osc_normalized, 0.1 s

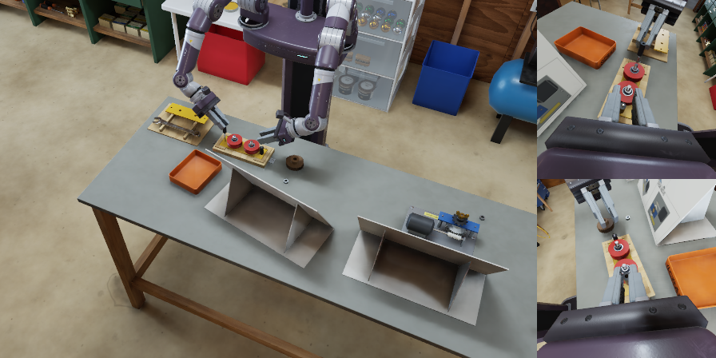R 537 -89 112, 15 80 -58, 98 -18 0, 14. L 537 73 109, 15 -83 -54, -98 -18 -1, 23. Base. Camera 1767 636 1452, -60 -26 -76, -41 91 1

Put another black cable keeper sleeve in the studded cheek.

[0.001, 0.001, -0.004, -0.006, 0.000, 0.001, 1.00, 0.000, 0.000, 0.000, 0.000, 0.000, 0.000, 0.50, 0.000, 0.000, 0.000]
